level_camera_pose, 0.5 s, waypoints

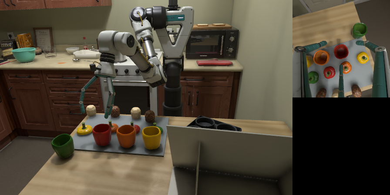R -203 393 757, -19 91 -38, -58 21 79, 114, tips 0 -63 200, 55 32 200, -56 32 200. Base. Camera 544, -2 40 91, 100 4 0
R449598439481591462442521579114t500500500i500500500m500500500 B500500500

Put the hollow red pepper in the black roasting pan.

R449602439481591462442521578098t500508500i492496500m508496500
